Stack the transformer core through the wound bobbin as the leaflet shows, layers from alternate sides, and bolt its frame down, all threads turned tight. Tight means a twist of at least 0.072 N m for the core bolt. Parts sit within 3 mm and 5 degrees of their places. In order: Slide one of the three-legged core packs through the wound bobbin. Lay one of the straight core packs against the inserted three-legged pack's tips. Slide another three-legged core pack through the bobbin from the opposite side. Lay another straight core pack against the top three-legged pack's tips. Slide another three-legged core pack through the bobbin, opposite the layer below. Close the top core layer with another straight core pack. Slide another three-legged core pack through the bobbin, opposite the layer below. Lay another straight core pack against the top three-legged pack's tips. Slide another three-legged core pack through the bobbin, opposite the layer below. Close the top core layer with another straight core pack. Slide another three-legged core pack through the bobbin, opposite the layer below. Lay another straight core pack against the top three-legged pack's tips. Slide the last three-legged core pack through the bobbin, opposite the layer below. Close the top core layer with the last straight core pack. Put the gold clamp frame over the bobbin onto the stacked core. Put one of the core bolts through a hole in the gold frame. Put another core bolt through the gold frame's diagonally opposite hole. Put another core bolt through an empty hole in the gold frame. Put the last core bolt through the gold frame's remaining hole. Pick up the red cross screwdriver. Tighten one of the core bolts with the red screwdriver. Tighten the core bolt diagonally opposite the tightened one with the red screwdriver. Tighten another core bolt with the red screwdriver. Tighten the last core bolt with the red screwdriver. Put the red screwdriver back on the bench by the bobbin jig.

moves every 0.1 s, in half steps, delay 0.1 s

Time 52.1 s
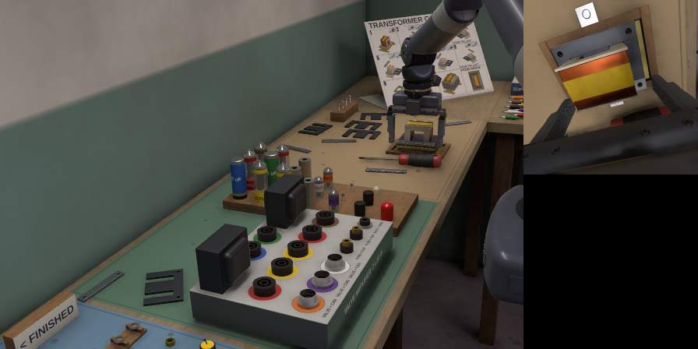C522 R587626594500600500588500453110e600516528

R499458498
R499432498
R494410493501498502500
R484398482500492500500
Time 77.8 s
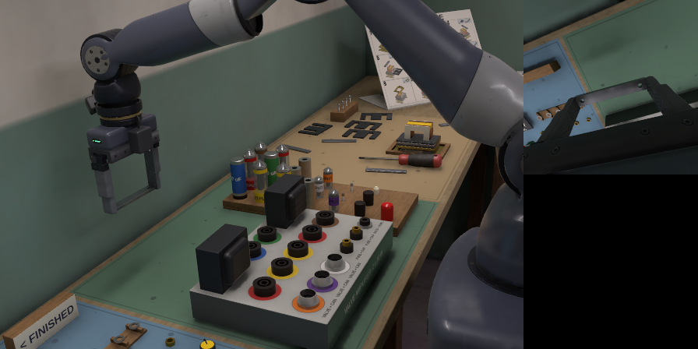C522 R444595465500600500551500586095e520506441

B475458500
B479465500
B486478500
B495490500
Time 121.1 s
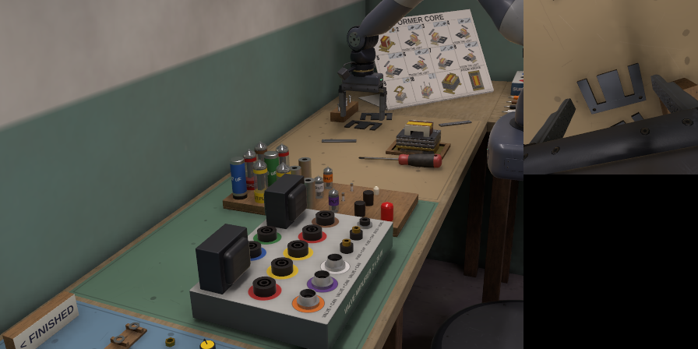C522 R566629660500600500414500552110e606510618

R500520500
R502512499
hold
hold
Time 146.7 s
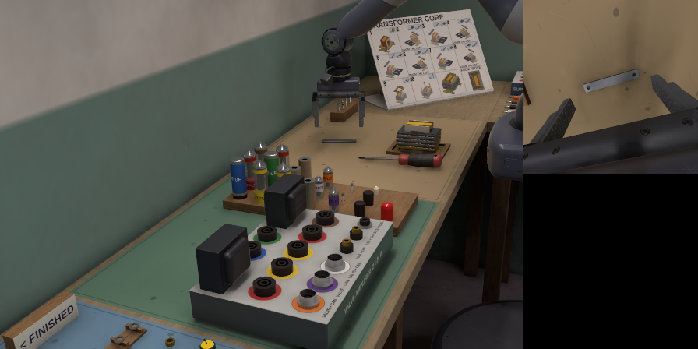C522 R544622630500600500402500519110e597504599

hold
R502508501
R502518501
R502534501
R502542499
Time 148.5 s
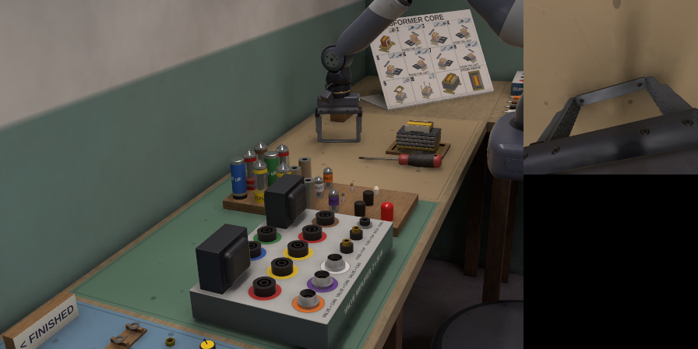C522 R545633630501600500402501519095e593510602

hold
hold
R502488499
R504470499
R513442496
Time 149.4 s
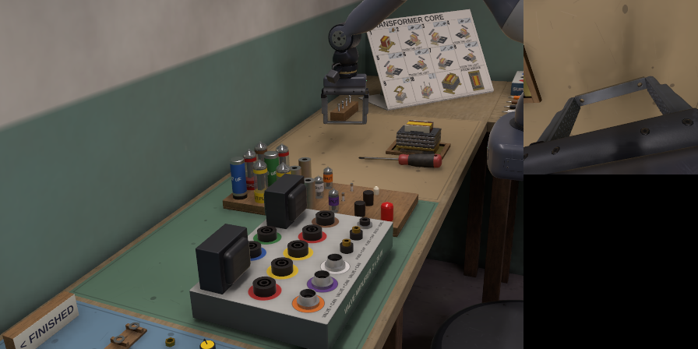C522 R551618628500600500403500522095e602498597

R622470461499518498500
R626476460499520498500
R624478461499520498500
R612484464499516498500
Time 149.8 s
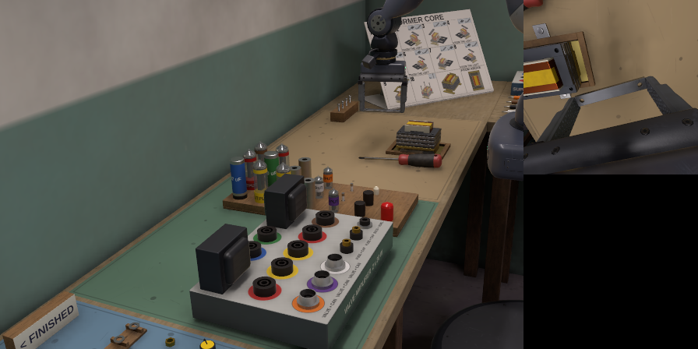C522 R579609620499600501407499537095e624482588

R597494468499514498500
R567520471500510500500
R535542476500506500500
R512544484
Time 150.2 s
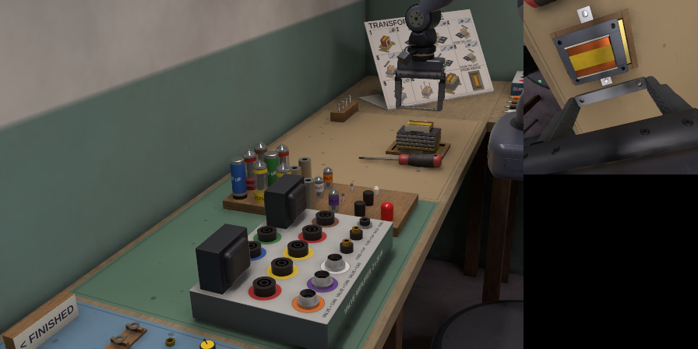C522 R597611613499600501411499545095e630480586

R502534491
R499518496
hold
hold
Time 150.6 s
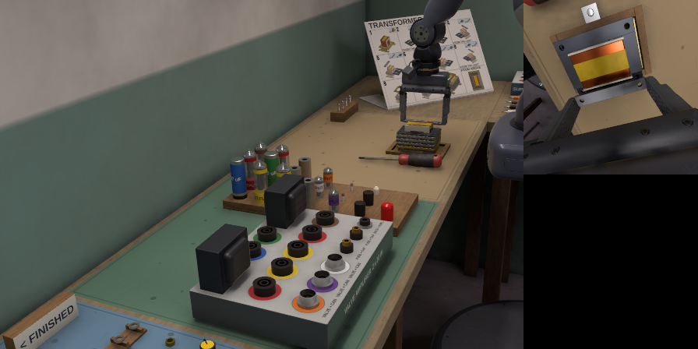C522 R598617611500600500411500546095e626482589

hold
hold
hold
R500500500
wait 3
R499506498500502500500
R499512496
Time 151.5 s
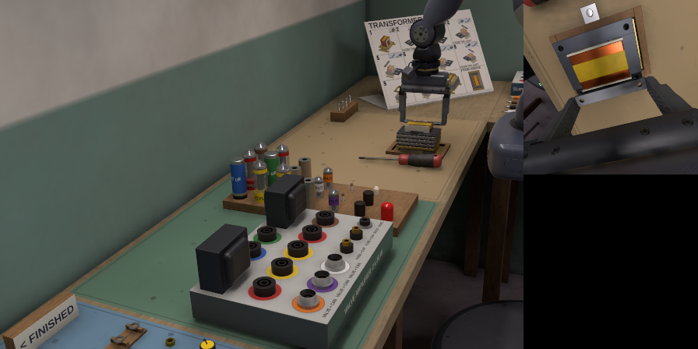C522 R597618611500600500411500546095e625482589

R496512495
R496506495
hold
hold
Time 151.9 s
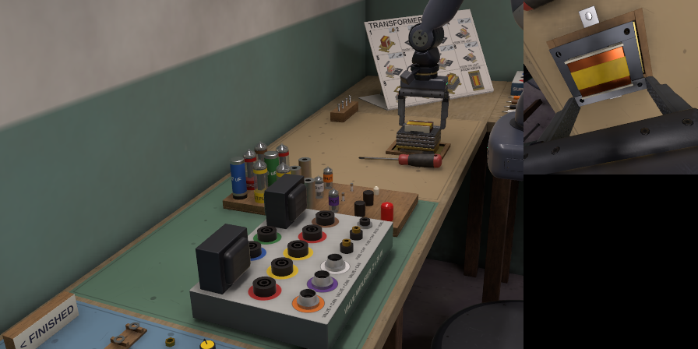C522 R597620610500600500411500546095e624483590

hold
hold
R502500499500502500500
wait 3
R502498499500500500515
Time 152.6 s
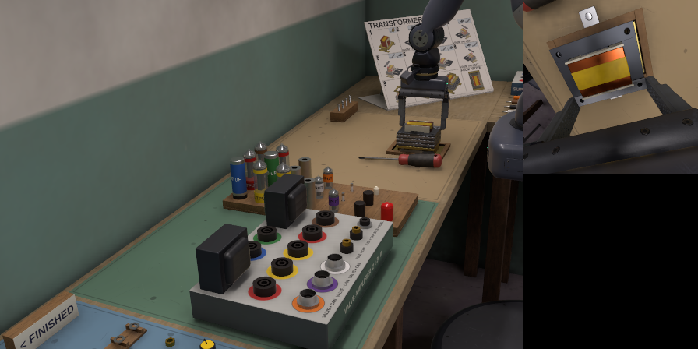C522 R597620610500600500412500547095e624483590

hold
hold
hold
hold
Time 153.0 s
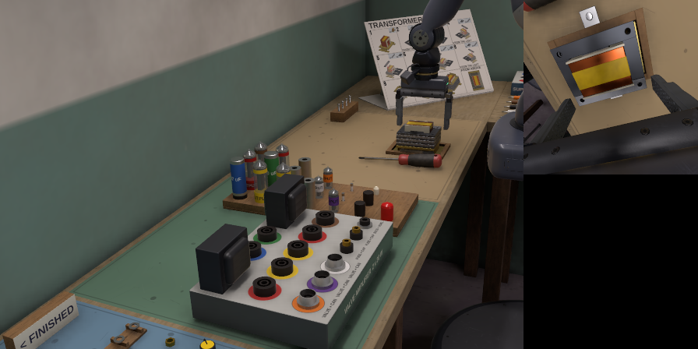C522 R597619610500600500412500547110e624483589

hold
R501494502
R500482500
R495462497498502501500
R484444496498506501500
R462446490500516500500
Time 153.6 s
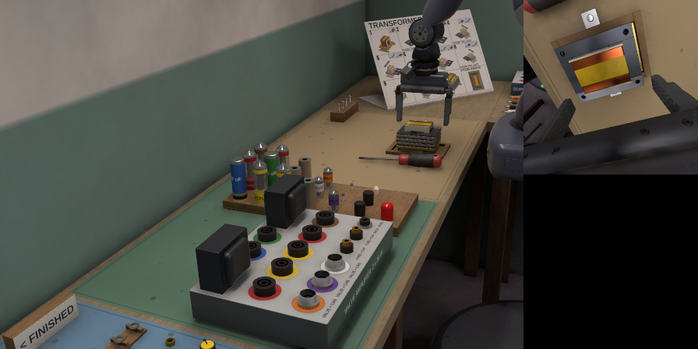C522 R596614610500600500412500548110e629480585

R431462482500528500500
R404476477500538500500
R387482474498546501500
R379484470498550501500
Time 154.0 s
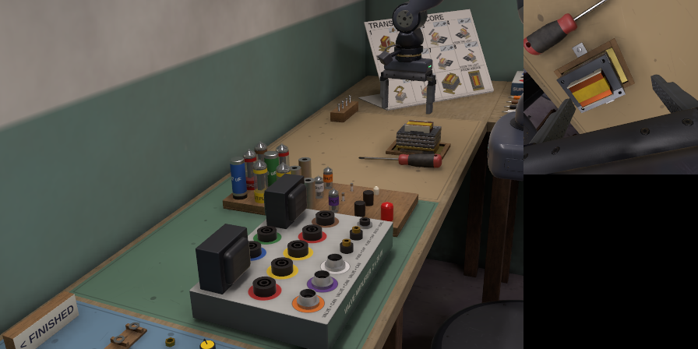C522 R582606607500600501423500564110e626480581

R377484470498550501500
R377482470498550501500
R377482470498550501500
R375484471501550502500
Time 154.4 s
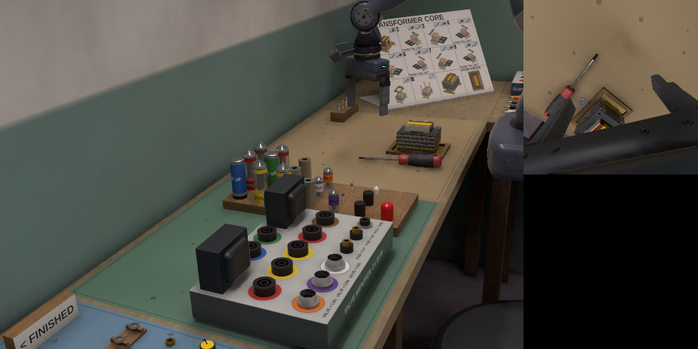C522 R552602599501600500456500590110e609487579

R377484470501552502500
R377482470499552502500
R375482471498550501500
R378482472500550500500
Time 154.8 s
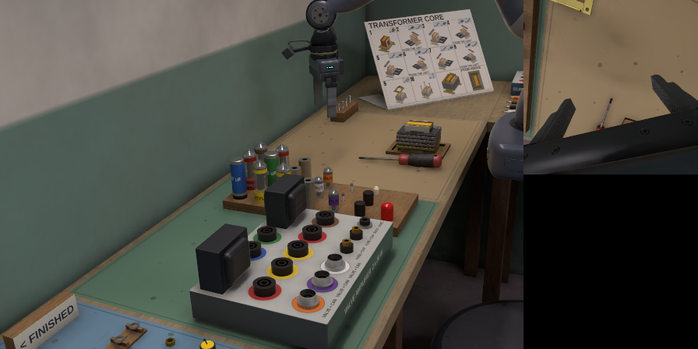C522 R528599593500600500489500599110e598495577

R375482471501552502500
R384490472499548502500
R398504477499542502500
R420530483501532502500
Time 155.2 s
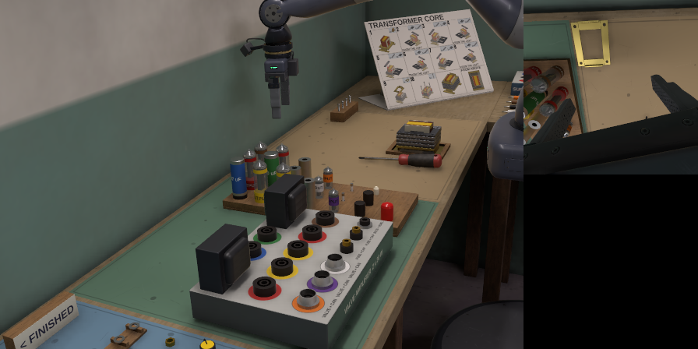C522 R502597586501600500526500597110e582513575

R447564488501520502500
R474584495499510502500
R490590501
R499574502501502502500
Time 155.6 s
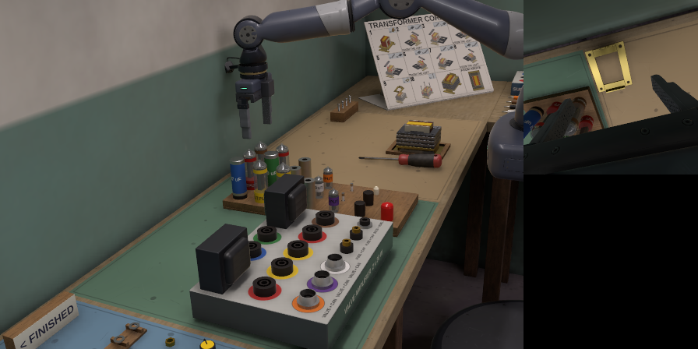C522 R489612583501600500542500591110e570534575

R502552501
R502526499
hold
hold
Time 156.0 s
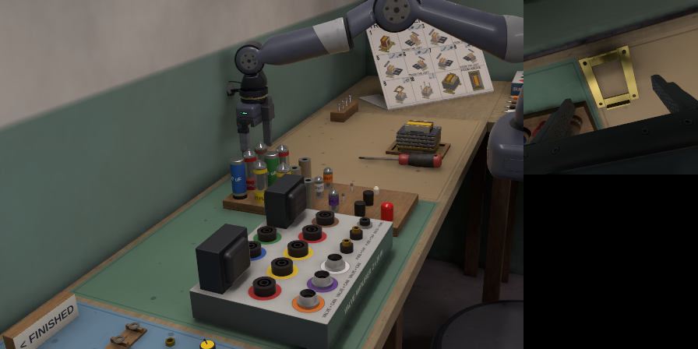C522 R489622583501600500543500590110e569538575

hold
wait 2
R504496501
hold
hold
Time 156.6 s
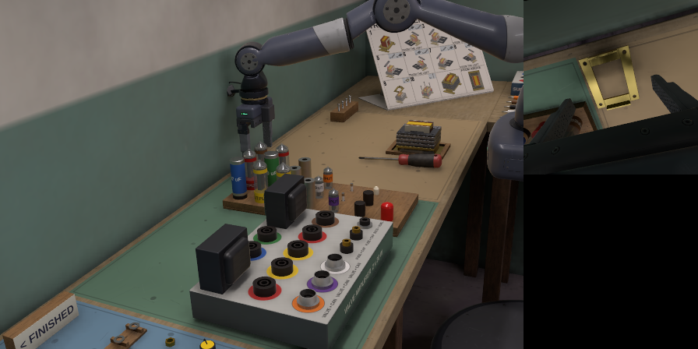C522 R489622583501600500543500590110e569537575

hold
R501510502500500500484
R501522504
R503534503501502502500
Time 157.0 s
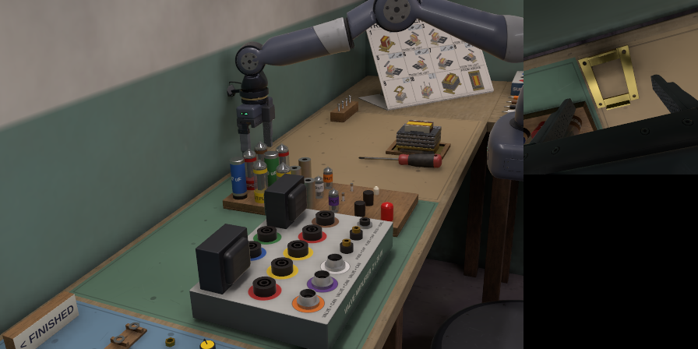C522 R489623583501600500543500590107e569538575

R502538501
R502536501
R501528502
R502518501
